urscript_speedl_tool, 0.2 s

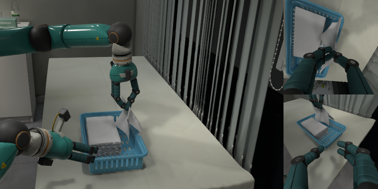R -131 438 689, 44 54 72, 85 0 -52, 33, tips 0 -26 145, 12 24 146, -12 24 146. L -31 426 956, 11 99 9, 89 -13 44, 0, tips 0 6 147, 12 -5 148, -12 -5 148. Camera 1315, 2 38 93, 100 -4 0

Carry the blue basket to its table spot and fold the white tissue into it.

speedl(in_tool([0.000, 0.000, 0.000, 0.00, 0.00, 0.00]), a=5) # right
rq_move(187) # right
set_thumb([0.000, 0.000, 0.000]) # right
set_index([0.000, 0.000, 0.000]) # right
set_middle([0.000, 0.000, 0.000]) # right
speedl(in_tool([0.000, -0.002, 0.004, -0.24, -0.13, 0.23]), a=5) # left
rq_move(255) # left
set_thumb([0.000, 0.000, 0.000]) # left
set_index([0.000, 0.000, 0.000]) # left
set_middle([0.000, 0.000, 0.000]) # left
